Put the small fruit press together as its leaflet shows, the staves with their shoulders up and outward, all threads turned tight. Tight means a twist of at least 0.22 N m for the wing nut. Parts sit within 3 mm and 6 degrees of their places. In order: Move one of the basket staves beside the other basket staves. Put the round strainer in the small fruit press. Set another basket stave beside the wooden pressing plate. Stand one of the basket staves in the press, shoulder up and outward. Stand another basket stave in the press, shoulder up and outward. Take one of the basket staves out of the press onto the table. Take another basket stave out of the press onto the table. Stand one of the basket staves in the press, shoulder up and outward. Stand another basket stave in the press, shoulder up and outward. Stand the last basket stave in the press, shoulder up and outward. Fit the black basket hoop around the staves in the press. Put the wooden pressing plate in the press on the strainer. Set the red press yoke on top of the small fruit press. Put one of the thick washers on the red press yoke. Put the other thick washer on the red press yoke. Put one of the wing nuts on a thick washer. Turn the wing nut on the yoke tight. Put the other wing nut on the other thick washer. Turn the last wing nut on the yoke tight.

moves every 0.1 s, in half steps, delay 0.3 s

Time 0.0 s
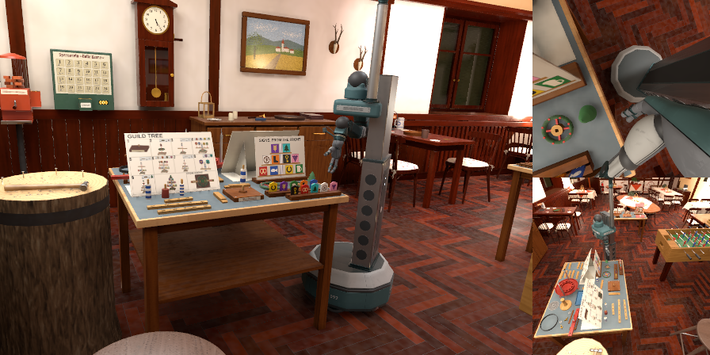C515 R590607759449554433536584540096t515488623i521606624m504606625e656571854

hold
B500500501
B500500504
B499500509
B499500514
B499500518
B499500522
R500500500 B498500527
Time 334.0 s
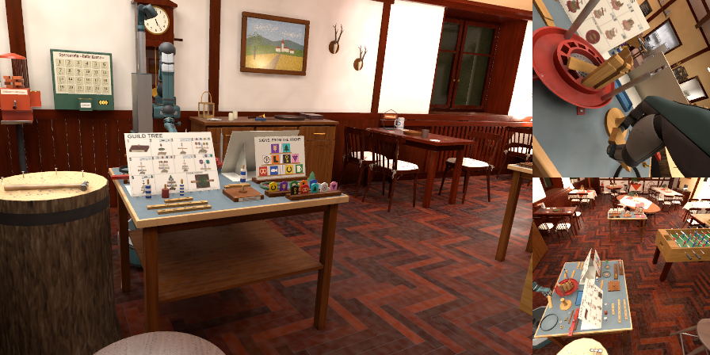C515 R364606817481597483557497418012t515528624i515564625m507545562e350468862

R504550503
R502544504
R503540501
R505540502500498500500
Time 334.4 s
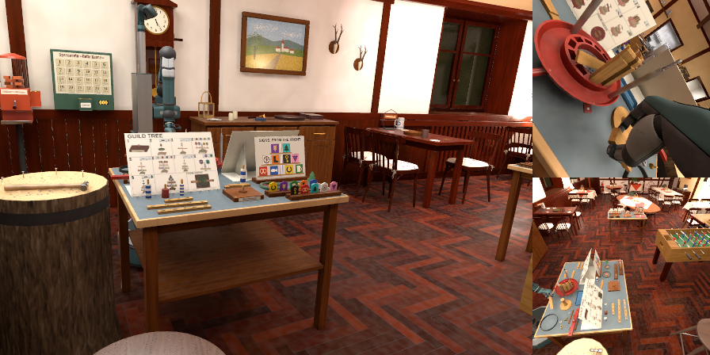C515 R365616818481597483558497418012t515528624i515564625m507545562e353478854

R508538503
R507536505498496501500
R507536505
R506534504
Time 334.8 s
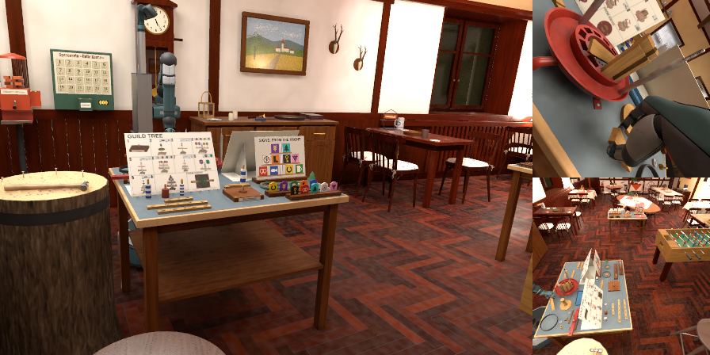C515 R365625818481597483559497419012t515528624i515564625m507545562e355486849

R505530502
R503518501500500500500
R501506502
hold
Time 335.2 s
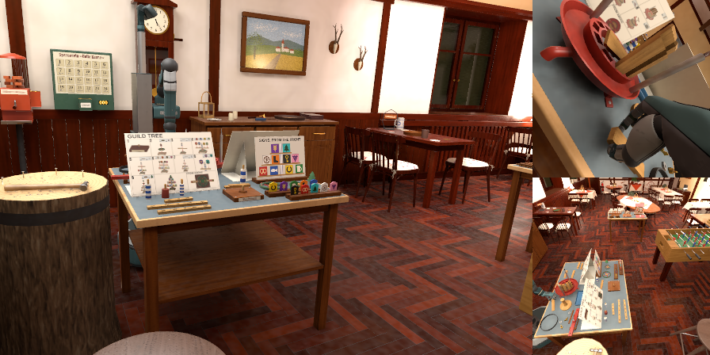C515 R367632819481597482560496420011t514528624i515564625m507545562e357494846

hold
R500500500
hold
hold
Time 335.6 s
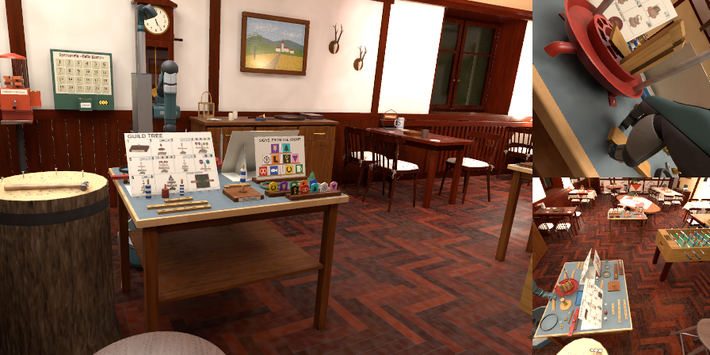C515 R367633819481597482560496420011t514529623i515564625m507545562e358495846

hold
Rt501512498i502486496
Rt501505499i501494499
Rt500499500i500501500
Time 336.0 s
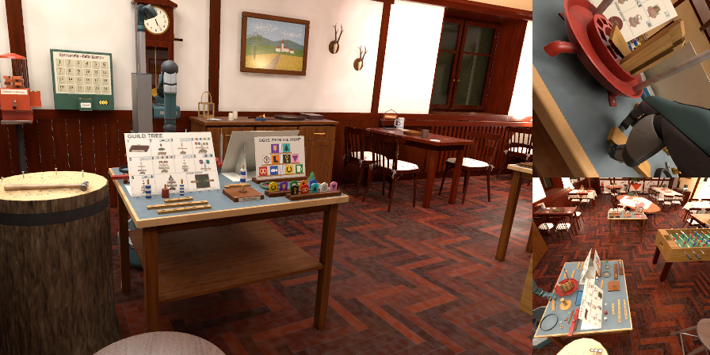C515 R367633819481597482560496420011t514529623i515564625m507545562e358494846

Rt500497500i500503500
Rt500496500i500504500
hold
Rt500497500
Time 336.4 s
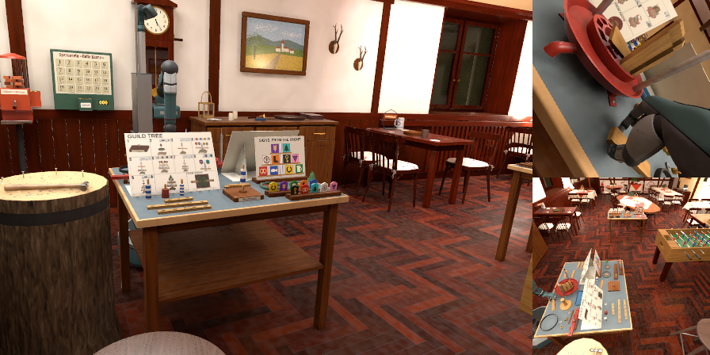C515 R367633819481597482560496420013t514527624i515566626m507545562e358494846

Rt500497500
Rt501497500
hold
hold
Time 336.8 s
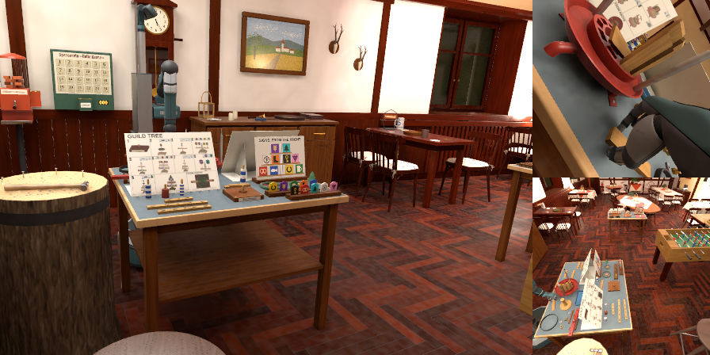C515 R367633819481597482560496420017t513525624i515569626m507545562e358494846

hold
R500476500
R504450500503500501500
R513430498506494504500t500501501i500501500m500499504
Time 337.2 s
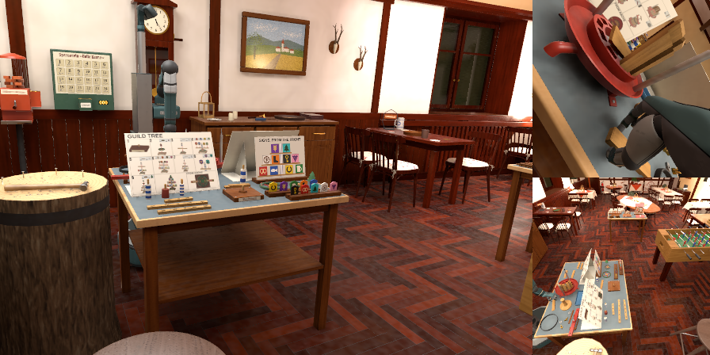C515 R367633819481597482560496420019t514523623i515569626m507545562e358494846

R522422496512488510500m500498507
R532420493518484514500t501501501m499499508
R539418494523480515500t501501500m499499507
R544418494526480516500m500500502
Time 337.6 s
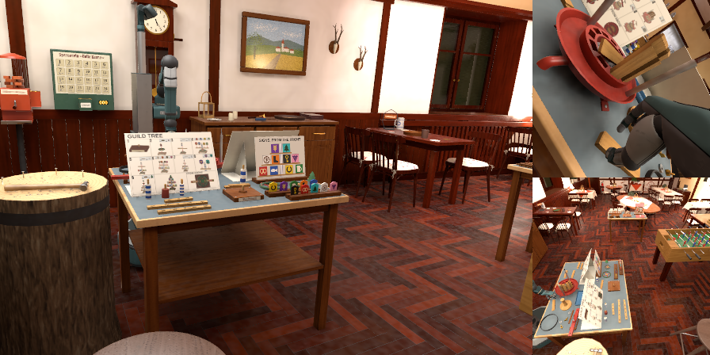C515 R368622819480597484562500422019t514523624i515569626m507545564e356480854

R546418493526478516500t500501500i500499500m500500502
R547422495524478517500m500500502
R549426496524476517500t500501500i500498500m500500503
R554430496523476515500i500499500
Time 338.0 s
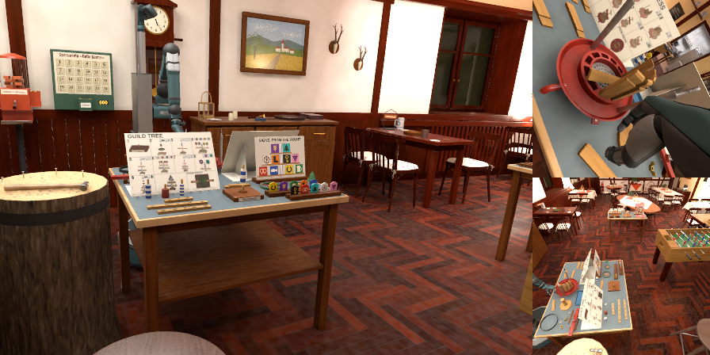C515 R376605818470595496572520433018t515524624i515570626m506543571e356465868

R557434494523476515500
R560444495523476515500
R563458496523476515500t500501500i500499500
R562484494523476515500
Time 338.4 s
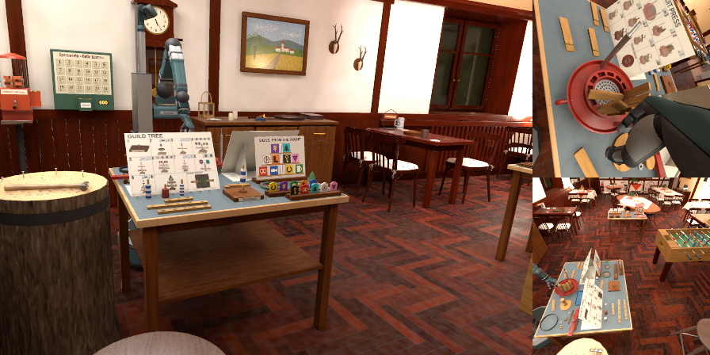C515 R386589818458591505578539452016t515524624i515569626m507543574e358460875

R557510494523476515500i500498500
R554538496523478515500t500501500i500499500
R549556496523478515500i500498500
R547570497523478515500t500501500i500499500
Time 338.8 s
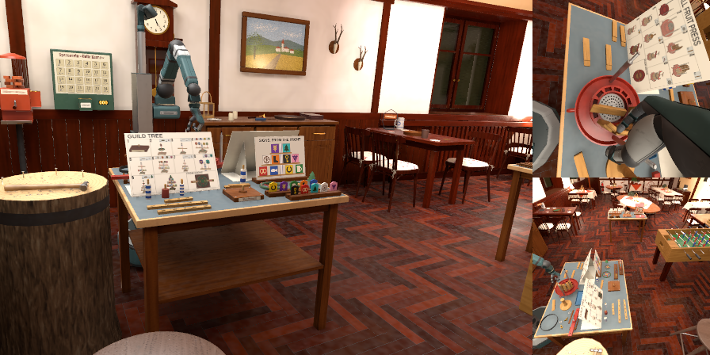C515 R399582817446583511580555474016t515525624i515568626m507543574e366467871

R545580496523478515500i500498500
R543584497523480515500t500501500i500499500
R539580498523480515500
R530562498517484512500
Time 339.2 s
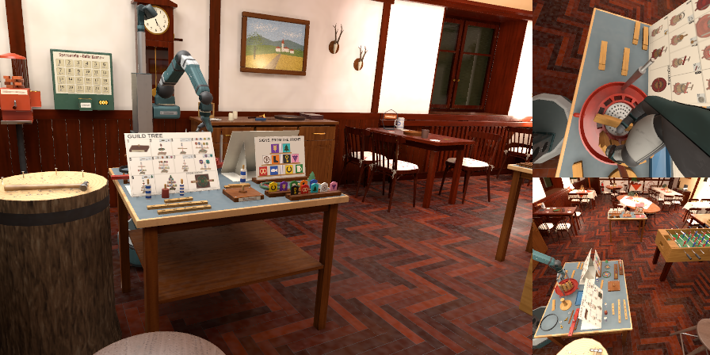C515 R409594817434574515574567498014t515526624i515567626m507543574e379487861

R521542501510490506500
R512524501506494504500
R506514499
hold
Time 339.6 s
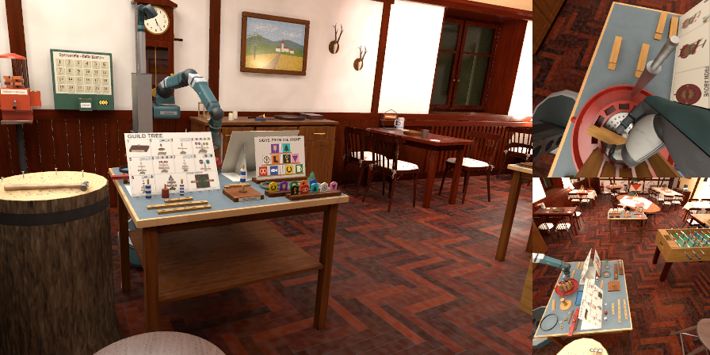C515 R416609817425564516566573518013t515527624i515566626m507543574e387510857

R502502499500500500500
R500500500
hold
hold
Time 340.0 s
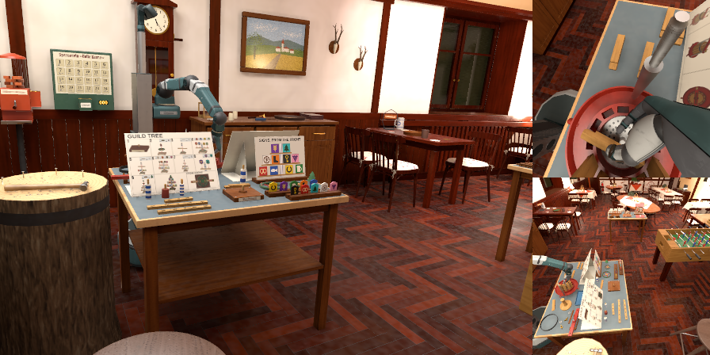C515 R418612817424563516565574521013t515527624i515566626m507543574e388514857

R497502499
R496506500
R493508499500502500500
R493510499500504500500
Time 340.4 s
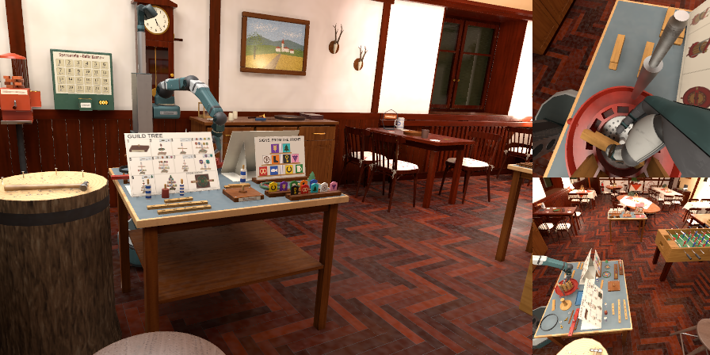C515 R418612817424563516565574521013t515527624i515566626m507543574e388514857

R493510499498504501500
R494510501
R494508501500502500500
R494508501500502500500
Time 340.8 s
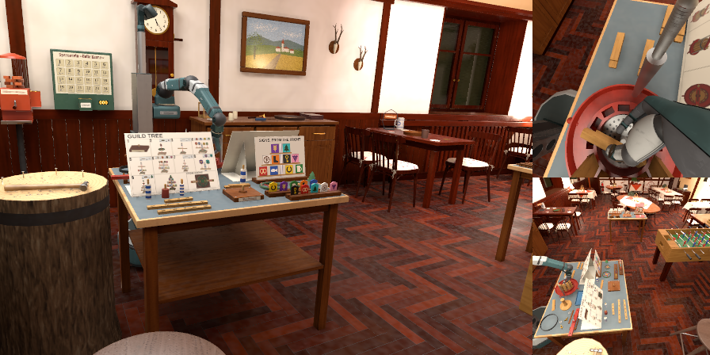C515 R416614817424562517565574520013t515527624i515566626m507543574e387515856

R491508500
R492508502500502500500
R492506502
R492508502
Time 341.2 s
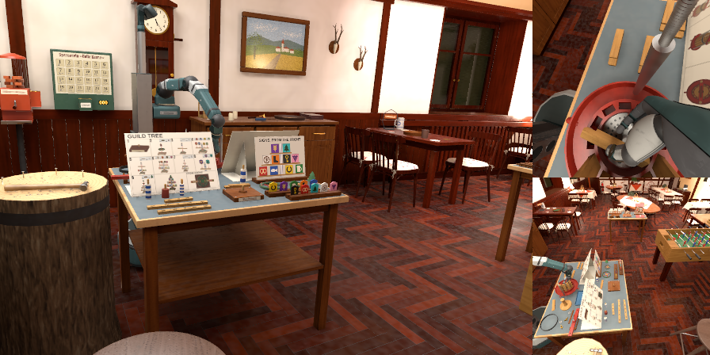C515 R415615817424562518565574518013t515527624i515566626m507543574e387515856

R492506502499502498500
R490506503
R490506503
R495506503
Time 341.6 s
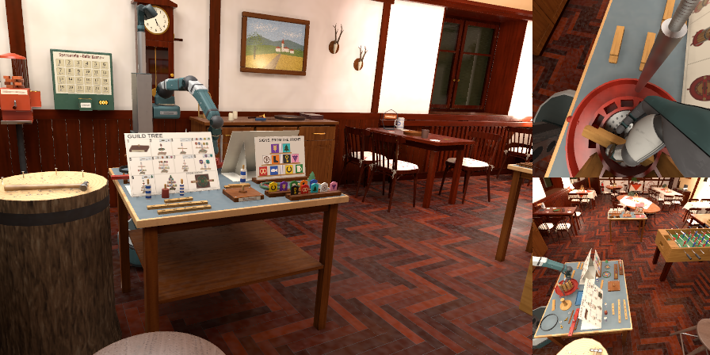C515 R413617817424562519565574518013t515527624i515566626m507543574e386514855

R498502501
hold
hold
Rt500505500i500494500
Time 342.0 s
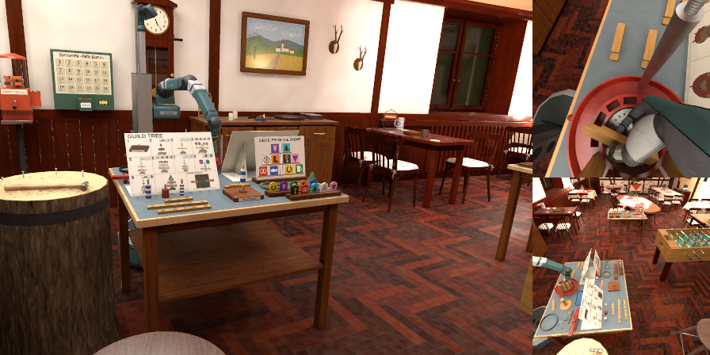C515 R411618817425563519565574517013t515527624i515566626m507543574e386514855

hold
Ri500493500
Rt500504500i501493500
Rt500504500i501493500
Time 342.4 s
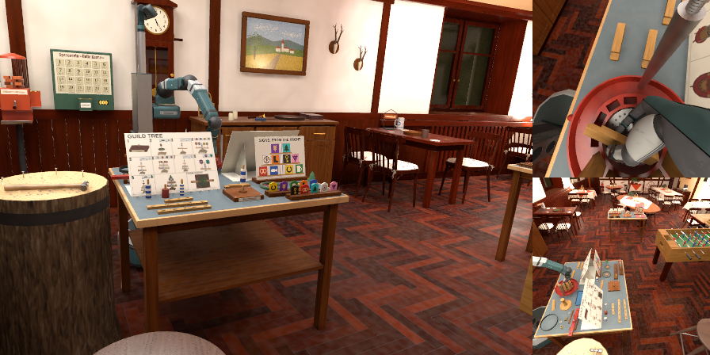C515 R411618817425563519566574517010t515529624i515564626m507543574e386514855

Rt499500500i501493500
Rt500504499i501494498
Rt501510497i502490496m500500497
Rt501516495i502487494
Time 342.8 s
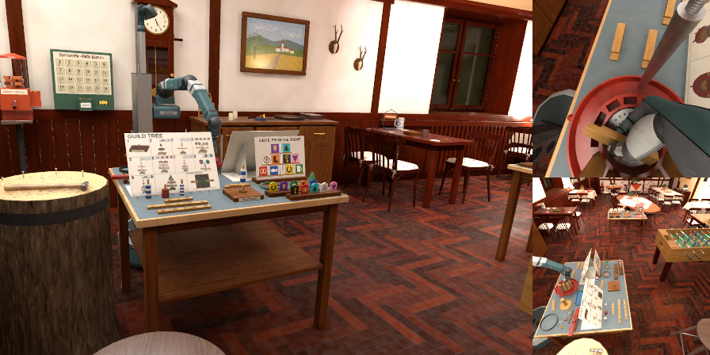C515 R411618817425563519566574517004t515532625i516558627m507543574e386514855

Ri502488495m500500497
R499492503t501515495i502486495m500500497
R500478504500500500500m500500497
R500466509t502514496m500500497
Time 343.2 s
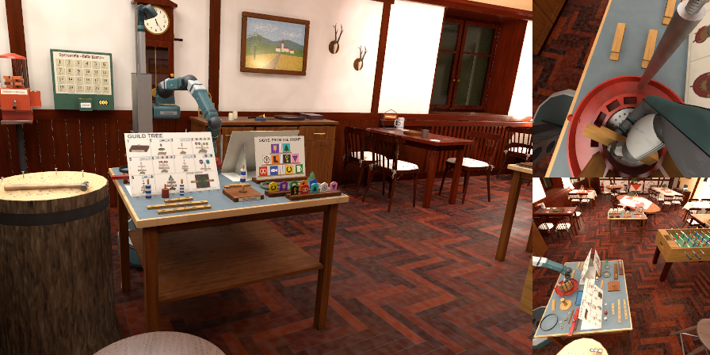C515 R411618817425563519566574517002t515532624i516556626m507543571e386514855

R499462512
R499458516500498500500m500500497
R497454521
R496454524501498502500
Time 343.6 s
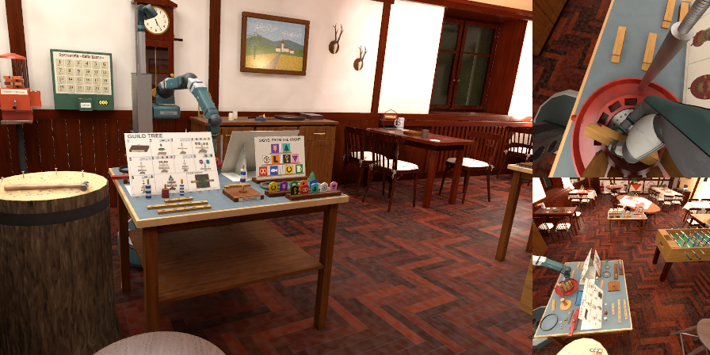C515 R411613819425563519566574517002t515533624i516557626m507543568e385507856

R496462520501498502500m500500497
R496474515
R497484508500498500500
Rm500501499
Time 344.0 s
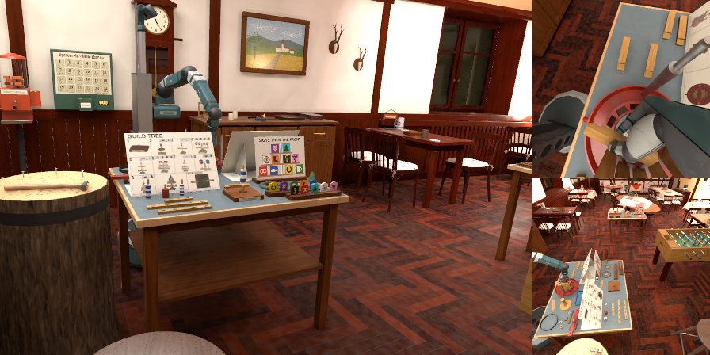C515 R411604823424563518565574518002t515533624i516556626m507544566e384497860

R500496500
hold
hold
R499500503
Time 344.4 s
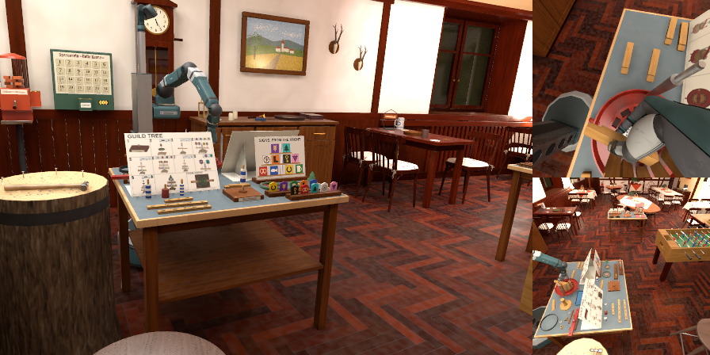C515 R410601825424563517565574519002t515533624i516556626m507544563e384495861

hold
R500500500
hold
hold
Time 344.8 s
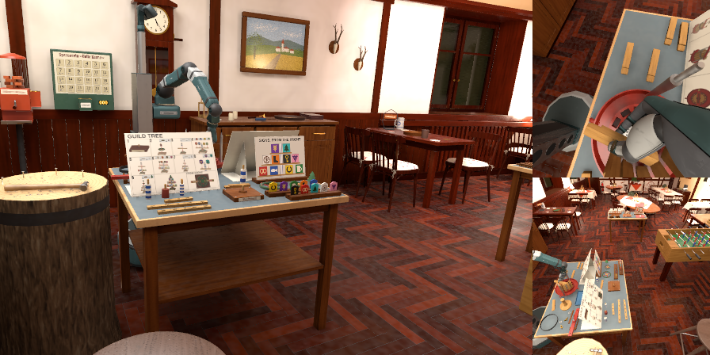C515 R410601825424563517565574519003t515533624i516556626m507545563e384495861

R493498535488506493500
R486496571471512483500
R476492601463518474500
R467492614460520468500
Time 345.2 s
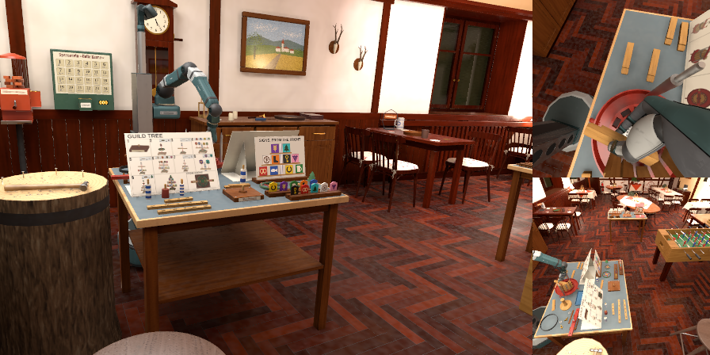C515 R410601825424563517565574517003t515533624i516556626m507545563e383491863

R464494618458522460500
R469496613462524454500
R496496596466524450500
R533498571470520443500
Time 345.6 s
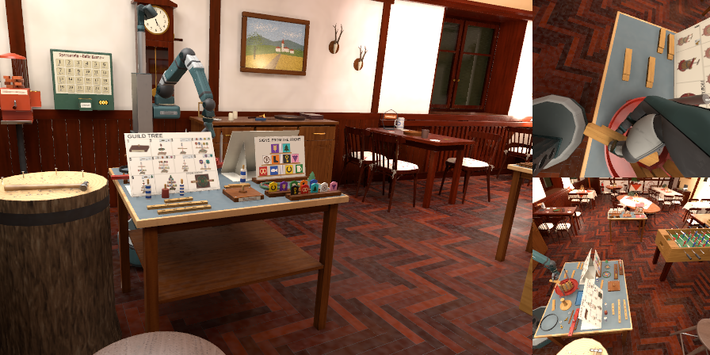C515 R405601847442581506580559489003t515533624i516556626m507545563e375466880

R573498549475516441500
R601500537482510440500
R613504540487506437500
R613508549492502435500
